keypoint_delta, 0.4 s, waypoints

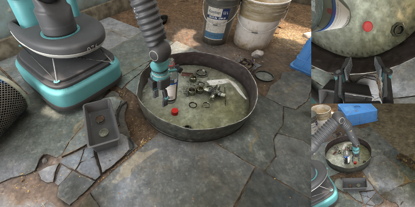R 7 583 595, 0 100 0, 58 0 -82, 53. Camera 725, -2 72 70, 100 2 0

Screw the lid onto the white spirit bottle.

R566538522484500485514501515
